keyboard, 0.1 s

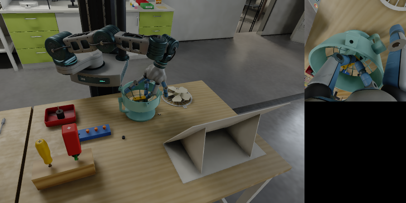R 17 546 737, -28 95 -11, 35 0 -94, 4, tips 0 -11 158, 111 0 148, 0 12 157, -112 0 148. Base. Camera 654, 5 62 78, 100 -8 0

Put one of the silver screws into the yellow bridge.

> x4 thumb 0 -3 1 middle 0 2 2
